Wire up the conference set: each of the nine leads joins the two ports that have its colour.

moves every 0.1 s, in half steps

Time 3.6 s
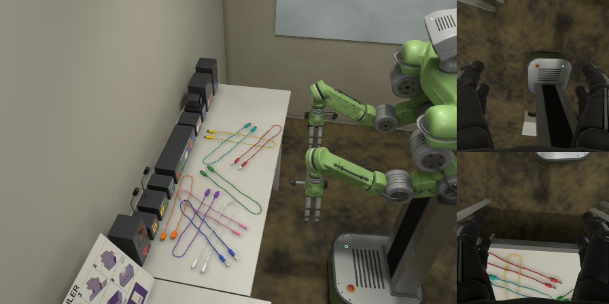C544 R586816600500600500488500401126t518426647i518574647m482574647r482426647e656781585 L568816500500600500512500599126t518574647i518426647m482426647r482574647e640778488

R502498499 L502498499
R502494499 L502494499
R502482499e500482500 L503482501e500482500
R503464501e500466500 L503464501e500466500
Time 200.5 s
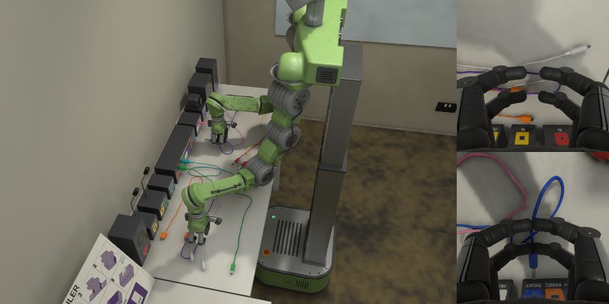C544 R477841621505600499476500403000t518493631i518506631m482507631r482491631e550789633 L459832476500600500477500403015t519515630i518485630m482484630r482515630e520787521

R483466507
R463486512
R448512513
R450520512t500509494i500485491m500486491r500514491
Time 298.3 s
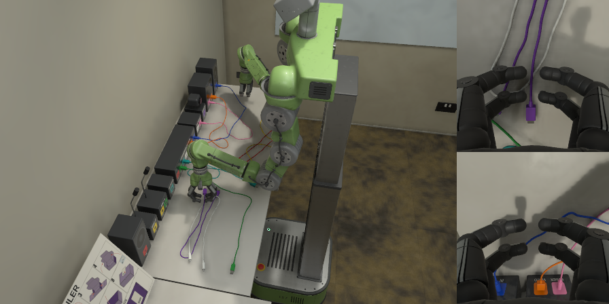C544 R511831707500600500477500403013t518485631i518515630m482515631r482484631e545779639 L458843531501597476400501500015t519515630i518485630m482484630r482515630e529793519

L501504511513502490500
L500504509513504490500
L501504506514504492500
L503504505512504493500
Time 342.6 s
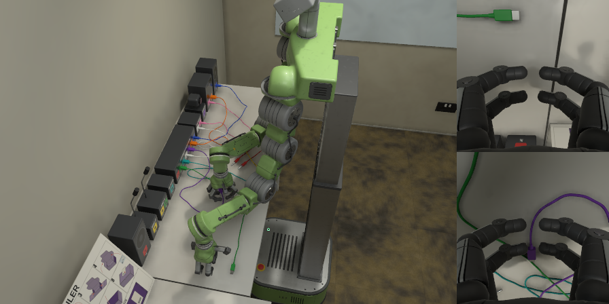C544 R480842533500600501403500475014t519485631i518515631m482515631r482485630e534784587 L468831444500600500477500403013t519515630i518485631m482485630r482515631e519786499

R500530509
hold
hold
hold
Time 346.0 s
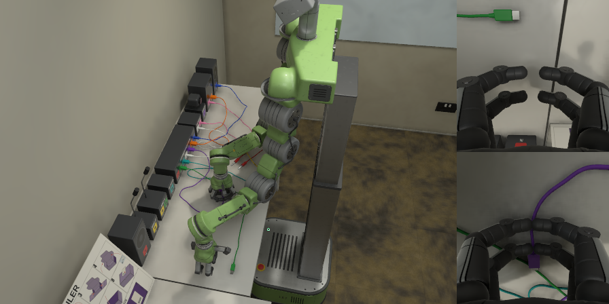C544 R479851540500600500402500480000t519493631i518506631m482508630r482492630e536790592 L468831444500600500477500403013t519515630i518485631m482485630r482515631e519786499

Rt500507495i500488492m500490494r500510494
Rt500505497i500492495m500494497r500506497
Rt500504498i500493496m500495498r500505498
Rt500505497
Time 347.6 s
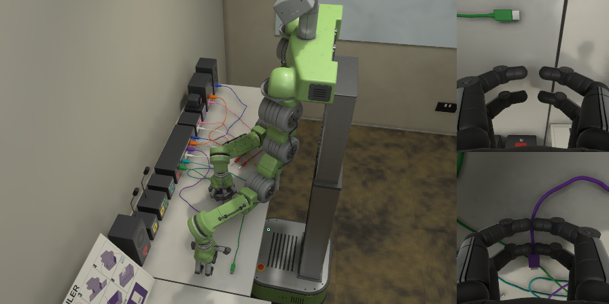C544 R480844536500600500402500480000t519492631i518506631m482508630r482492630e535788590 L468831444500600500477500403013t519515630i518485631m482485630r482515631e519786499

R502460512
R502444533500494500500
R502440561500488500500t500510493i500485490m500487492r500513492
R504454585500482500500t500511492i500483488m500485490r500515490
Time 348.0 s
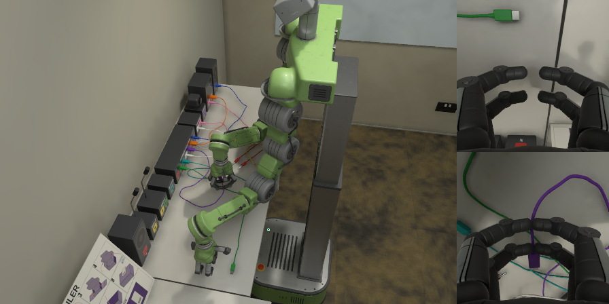C544 R480833545499600499403499474000t519493631i518506631m482508630r482492630e537788593 L468831444500600500477500403013t519515630i518485631m482485630r482515631e519786499

R504476601500478500500t500512492i500482488m500484490
R503494608502478499500i500482487m500484489r500516489
R502500611503476501500t500513491i500481486m500483489r500517489
R502502611503474501500i500480486m500482488r500518488
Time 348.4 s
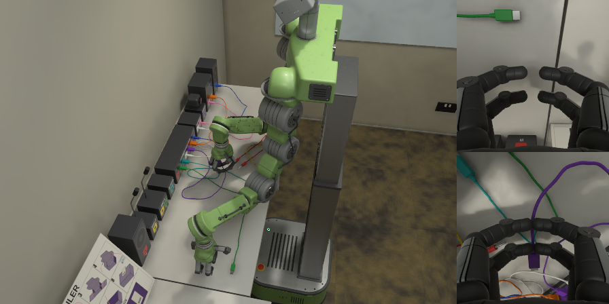C544 R481831565499600499408499460000t519493631i518506631m482508630r482492630e544790604 L468831444500600500477500403013t519515630i518485631m482485630r482515631e519786499

R503502613503472501500t500513490i500479485m500482487
R503500613502472499500t500514490i500479484m500481487r500519487
R502500614502472499500i500480485m500482488r500518488
R499502613503472501500t500511493i500483489m500485491r500514491
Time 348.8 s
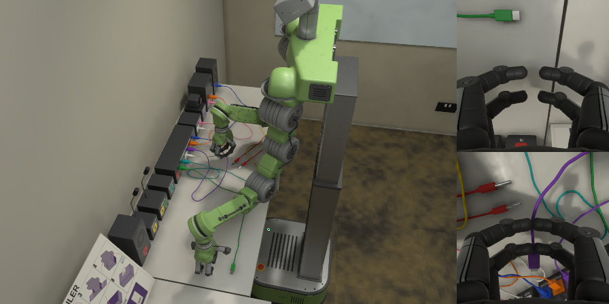C544 R481831592500600499420499440000t519493631i518506631m482508630r482492630e552790611 L468831444500600500477500403013t519515630i518485631m482485630r482515631e519786499

R494502613503470501500t500508495i500487492m500489494r500511494
R484500612503470501500i500488492m500490494r500510494
R476500609503472501500i500487492m500489494
R472500610504474500500t500509494i500486491m500488493r500511493
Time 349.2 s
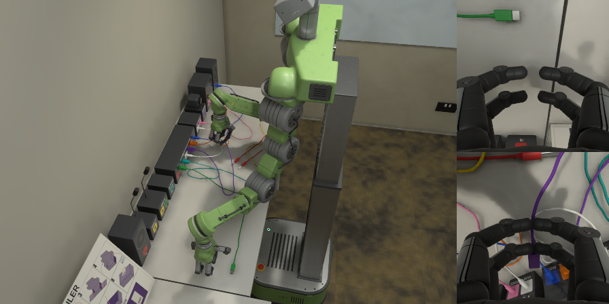C544 R477831615500600499434499425000t519493631i518506632m482508630r482492630e552789613 L468831444500600500477500403013t519515630i518485631m482485630r482515631e519786499

R466500608503474501500i500485490m500488492r500512492
R466500608503476501500t500510493m500487492r500513492
R472500610503476501500i500484489m500486491r500514491
R482498611503474501500t500511492i500483488
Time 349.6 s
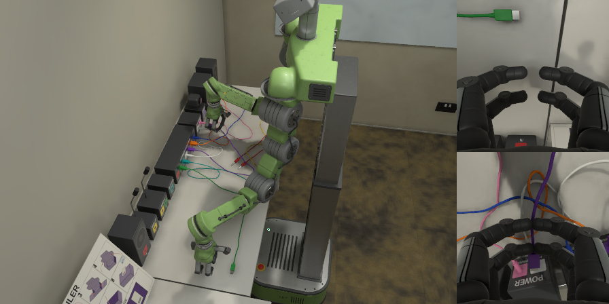C544 R471831638500600499449499414000t519493631i518506632m482508630r482492630e544787617 L467831444500600500477500403013t519515630i518485631m482485630r482515631e519786499

R496498612503474501500i500482488m500485490r500515490
R514498611503476501500t500512491i500482487m500484489r500516489
R529500610503478501500i500481486m500483489
R537510603503478501500t500513491i500480486m500482488r500517488
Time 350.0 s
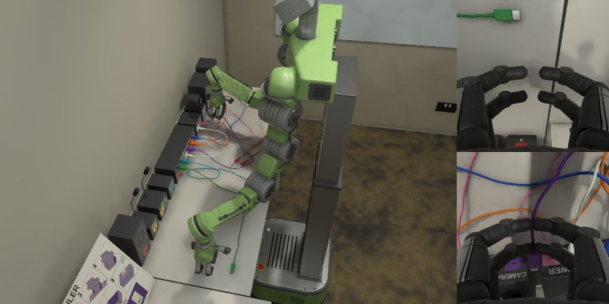C544 R474831662499600500465500406000t519493631i518506632m482508630r482492630e540785623 L468831444500600500477500403013t519515630i518485631m482485630r482515631e519786499

R536526592501478502500t500513490i500480485r500518487
R521540566502484499500t500514490i500479484m500481487r500519487
R494546535i500478483m500480486r500519486
R484538511t500515489r500520486
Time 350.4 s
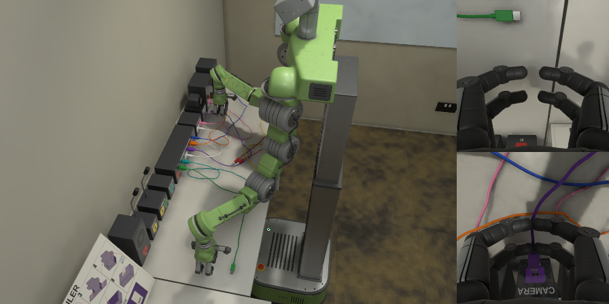C544 R476840673500600500474500403000t519493631i518506632m482508630r482492630e538785628 L468831444500600500477500403013t519515630i518485631m482485630r482515631e519786499

R492518502501500502500i500477482m500479485r500521485
hold
Rt500512491i500481486m500483489r500517489
R502498499t500509494i500486491m500488493r500512493
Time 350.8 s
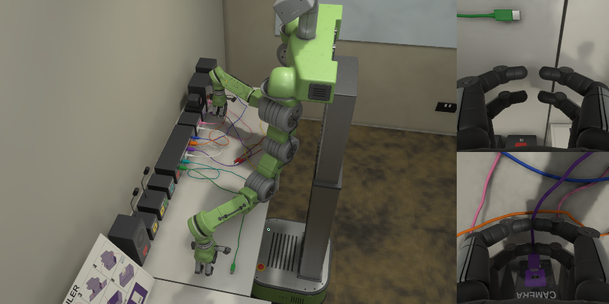C544 R476841673499600500474500403000t519493631i518506632m482508630r482492630e538786628 L468831444500600500477500403013t519515630i518485631m482485630r482515631e519786499

hold
hold
R498498501
R485494506498498492500
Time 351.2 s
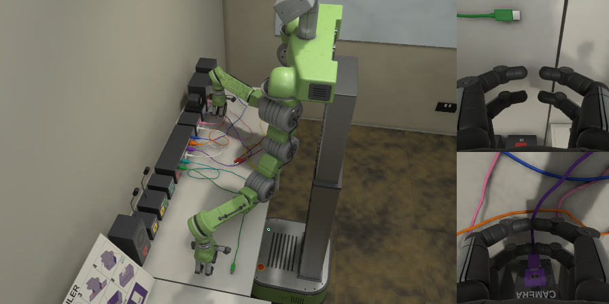C544 R475841673500600500474500403000t519493631i518506632m482508631r482492631e538786628 L468831444500600500477500403013t519515630i518485631m482485630r482515631e519786499

R473492508496498484500
R473494508497498486500t500510493i500484489m500487491r500513491
R482500505i500485490m500488492r500512492
R490504503
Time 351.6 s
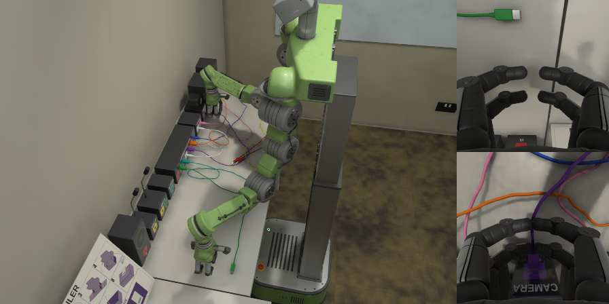C544 R470841675508600498475500403000t519493631i518506632m482508631r482492631e529782633 L467831444500600500477500403013t519515630i518485631m482485630r482515631e519786499

R494506501t500509494
R492500502
R489496504t500510493i500484489m500487491r500513491
R487494505t500512491i500482487m500484489r500516489
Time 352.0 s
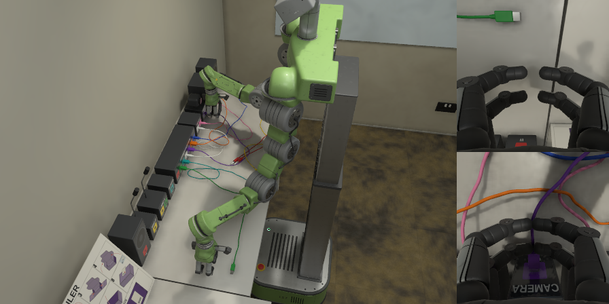C544 R469841675508600498475500403000t519493631i518506632m482508631r482492631e527781634 L468831444500600500477500403013t519515630i518485631m482485630r482515631e519786499

R484494504t500513490i500480485m500482487r500518487
R484494504t500515488i500477482m500480485r500520485
Rt500516487i500475480m500478483r500522483
Rt500518486i500473478m500476481r500524481
hold
R487494505
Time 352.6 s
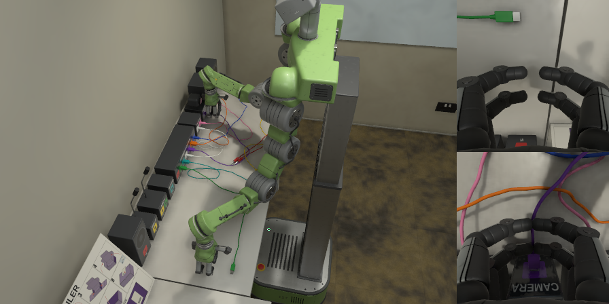C544 R468841675508600497475500403000t519493631i518506632m482508630r482492630e527781634 L468831444500600500477500403013t519515630i518485631m482485630r482515631e519786499

R482494505
R477494508
hold
R479492507
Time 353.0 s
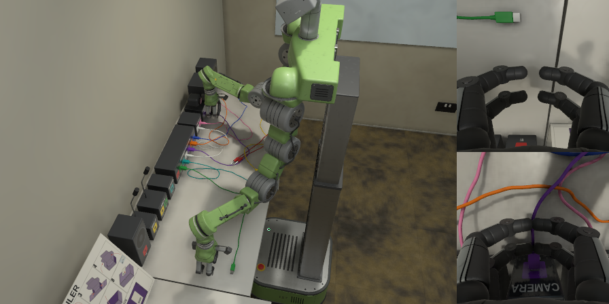C544 R468842675508600497475499403000t519493631i518506632m482508630r482492630e526781635 L468831444500600500477500403013t519515630i518485631m482485630r482515631e519786499

hold
hold
R473490508
R466488510
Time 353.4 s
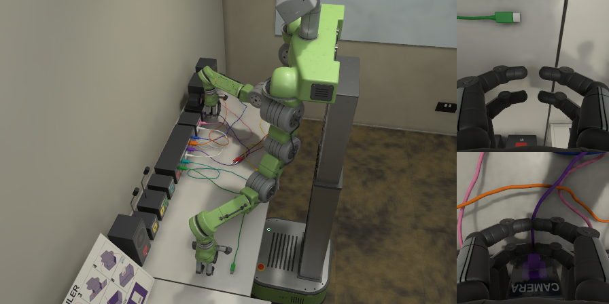C544 R467841675508600498475500403000t519493631i518506632m482508630r482492630e525781635 L468831444500600500477500403013t519515630i518485631m482485630r482515631e519786499

R473492508
hold
R479494507
R487496505t500516488i500476481m500478484r500522484
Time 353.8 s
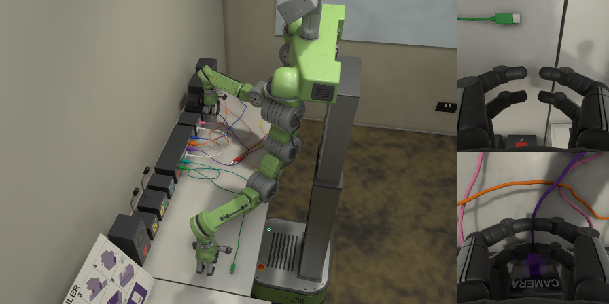C544 R467841675508600497475499403000t519493631i518506632m482508630r482492630e525780635 L469831444500600500477500403013t519515630i518485631m482485630r482515631e519786499

R490496503t500513490i500479484m500481487r500519487
R495498503t500511492i500483488m500485490r500515490
Rt500508494i500486491m500489493r500511493
Rt500506496i500490494m500493496r500507496
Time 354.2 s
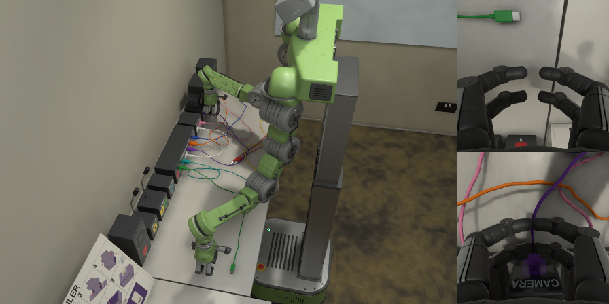C544 R467841675508600498475500403000t519493631i518506632m482508630r482492630e526781635 L468831444500600500477500403013t519515630i518485631m482485630r482515631e519786499

Rt500505497i500492495m500494497r500506497
Ri500491495
Rt500506496m500493496r500507496 L496498505500502500500
Rt500503497i500495496m500496498r500504498 L480496513500518500500
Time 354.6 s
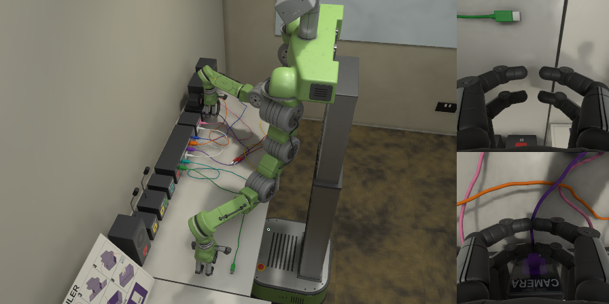C544 R467841675508600498475500403000t519493632i518506632m482508631r482492630e526781635 L468831444500600500477500403013t519515630i518485631m482485630r482515631e519786499

Rt500497498i500503497m500502499r500498499 L461494524500538500500
Rt500493499i500508498m500506500r500493500 L440494536500560500500
R495494503t500493499i500509499m500507500r500493500 L429498549500576500500
R504472500i500507501m500507501r500493501 L438498569500586500500
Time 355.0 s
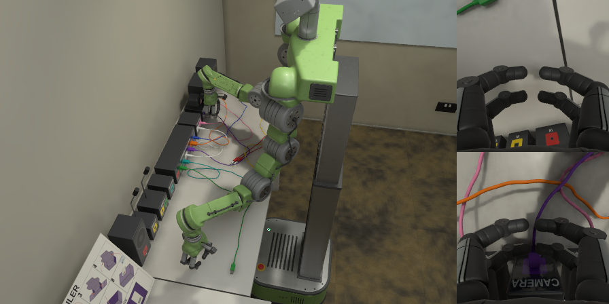C544 R467841676508600498475500403006t519488630i518510630m482510630r482489630e526781635 L458830450500600500446500416013t519515630i518485631m482485630r482515631e514784499

R518448499m500507501 L455498584498592501500
R546446518499500503500m500503500r500499500 L464498596501596502500
R575458540500500504500t500500501m500500499 L466498599501598502500
R589476560500500504500m500498500r500501500 L469498604501596502500
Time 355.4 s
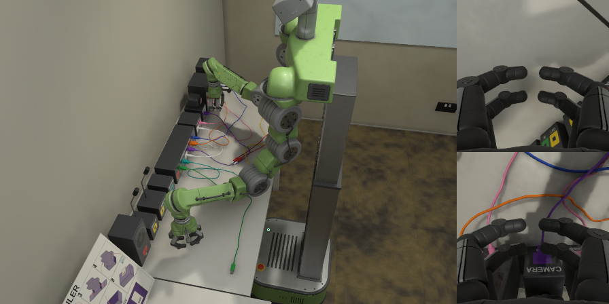C544 R475831680506600498476500403014t519485630i518515630m482517631r482484631e532780634 L446830472500600499402500480013t519515630i518485631m482485630r482515631e514783506

R590492571502498503500 L469498609501594502500
R588500575502498503500 L476500612502592499500
R588504572502500503500 L484500614502588499500
R589502569502500503500 L495500615503584501500
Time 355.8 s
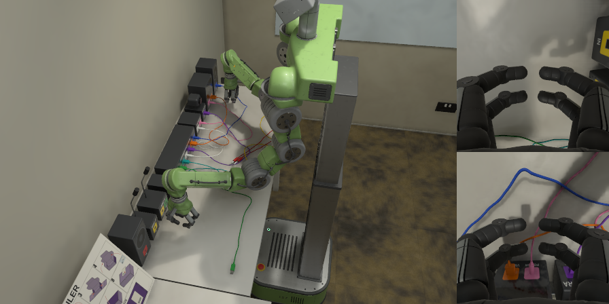C544 R494830695502600499476500403014t519485631i518515631m482515631r482485631e540781636 L441830496500600499412501547013t519515630i518485631m482485630r482515631e515783512

R587502566502498503500 L508500617503582501500
R574502555 L520498615503580501500
R558504539503500501500 L530498611502576499500
R531502519 L542500607502570499500
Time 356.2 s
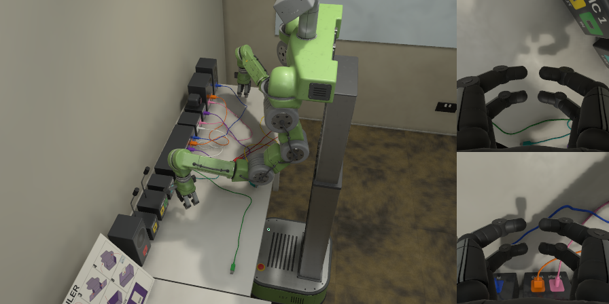C544 R508831706500600500477499403014t519485631i518515631m482515631r482485631e545781640 L444830518500600499448501586013t519515630i518485631m482485630r482515631e520782518

R510500506 L555502602502564499500
L569500590503560501500
L579500580503556501500
L590500571502552499500
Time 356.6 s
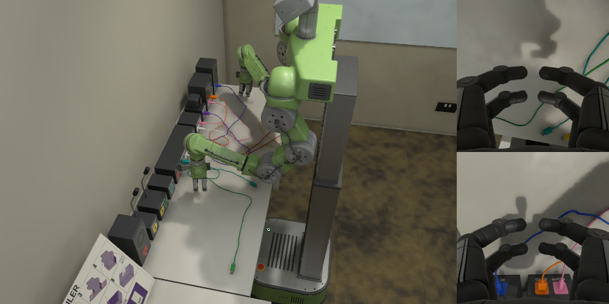C544 R511831708500600500477500403014t519485631i518515631m482515631r482485631e545781640 L459830542499600499500501600013t519515630i518485631m482485630r482515631e531782518

R503498496 L596500565502550499500
L600500561502548499500
L599500559501548497500
L599502562501548497500
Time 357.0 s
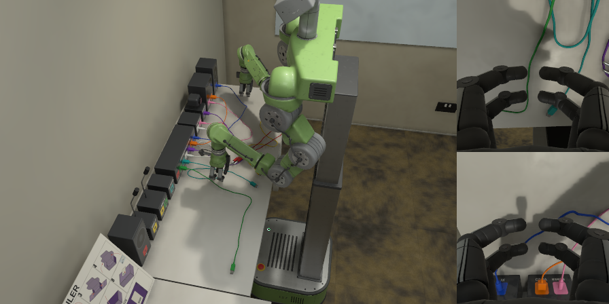C544 R511831708500600500477500403014t519485631i518515631m482515631r482485631e545781640 L480830556499600499537502593013t519515630i518485631m482485630r482515631e542781512

L594508562503550498500
L587530552503546498500
L574552539501538497500
L549560518501522497500
